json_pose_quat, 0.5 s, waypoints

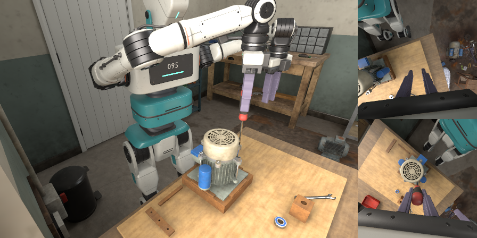R 459 61 328, 0 0 -100, -65 76 0, 29. L 400 289 270, 0 0 -100, 0 100 0, 30. Base. Camera 808 -420 597, -73 49 -49, 57 82 -2
{"right": {"position": [0.459, 0.061, 0.328], "rotation": [0.000, -0.346, 0.938, 0.000], "gripper": 0.029}, "left": {"position": [0.400, 0.289, 0.270], "rotation": [0.001, -0.002, -1.000, -0.001], "gripper": 0.030}, "base": [0.000, 0.000, 0.000]}

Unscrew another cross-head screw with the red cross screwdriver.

{"right": {"position": [0.458, 0.062, 0.334], "rotation": [0.000, -0.062, 0.998, 0.000], "gripper": 0.000}}
